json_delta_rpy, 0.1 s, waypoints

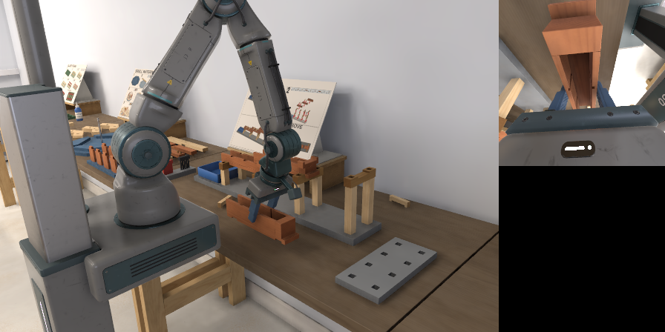R 324 -99 85, 2 40 -92, -100 4 0, 50. Base. Camera -329 -837 548, 61 73 -32, 75 -66 -5

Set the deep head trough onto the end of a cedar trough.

{"arm": {"position": {"x": 59.2, "y": -19.2, "z": 79.9}, "rotation": {"roll": -0.2, "pitch": 0.1, "yaw": 0.1}, "grip": 0.34}, "base": {"forward": 0.2, "left": 0.0, "turn_left": 0.0}}
